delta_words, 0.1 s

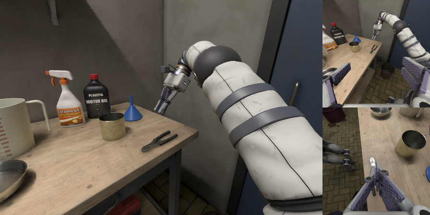R 0 169 475, -49 81 -32, -55 0 84, 0. L -165 10 51, 37 44 82, 92 -5 -39, 120. Camera 306, 0 32 95, 100 0 0

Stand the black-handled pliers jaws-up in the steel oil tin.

R right 0 tipaway 0 open 1 L right 0
